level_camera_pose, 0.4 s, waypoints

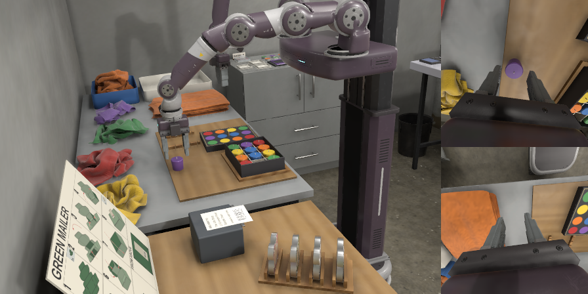R -30 477 1767, 0 100 -1, 36 -1 -93, 42. L -191 567 1263, -1 100 -1, 96 2 26, 56. Base. Camera 634, -3 40 91, 100 8 0
R492619692500600499536499407042 L452642566499600499596502526056 B500500500

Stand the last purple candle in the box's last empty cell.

L452645566498600500596502526056
